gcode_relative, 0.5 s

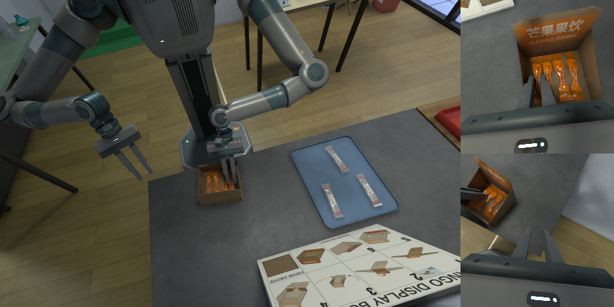R 531 -247 151, 47 17 -86, 34 -94 0, 30. L 588 41 26, 55 -7 -84, -14 -99 -1, 15. Base. Camera 929 30 763, -53 4 -85, 25 96 -11

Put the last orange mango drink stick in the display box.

T2 G91 G1 X6.5 Y51.8 Z92.9 A-0.3 B-0.4 C-9.1 S28.6
